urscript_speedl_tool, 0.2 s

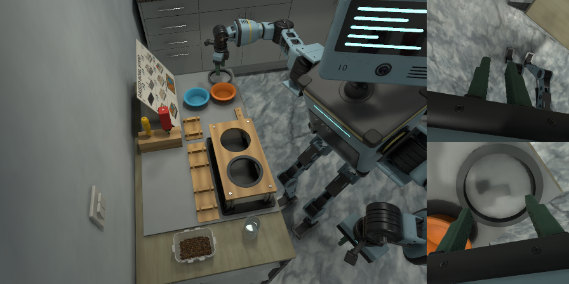R 21 956 1193, 0 100 -1, 34 1 94, 72. L 371 806 206, 0 100 0, -52 0 85, 22. Base. Camera 1858, -1 81 59, 100 2 0

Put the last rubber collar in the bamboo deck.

speedl(in_tool([0.005, 0.007, 0.041, 0.00, 0.00, 0.00]), a=5) # right
rq_move(88) # right
speedl(in_tool([0.000, 0.000, 0.000, 0.00, 0.00, 0.00]), a=5) # left
rq_move(205) # left
set_base([0.000, 0.000, 0.00])
